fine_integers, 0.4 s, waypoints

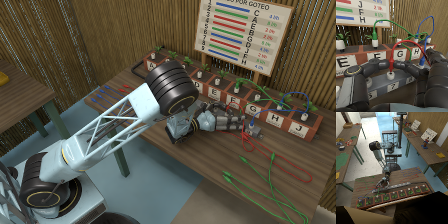R 843 -104 83, 97 -24 1, -24 -97 0, 6, tips 0 -18 158, 30 95 176, 0 12 159, -30 103 174. Base. Camera 120 -594 953, 42 56 -72, 76 -65 -6
84261,-10387,8296,20870,-2479,21025,615,0,-1758,15785,3034,9542,17572,0,1186,15862,-3034,10277,17355,0,0,0

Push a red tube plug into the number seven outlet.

84294,-10352,7189,20867,-2480,21025,0,0,-49,14729,3034,9423,17585,0,-1414,14162,-3034,10792,17000,-1,1,2
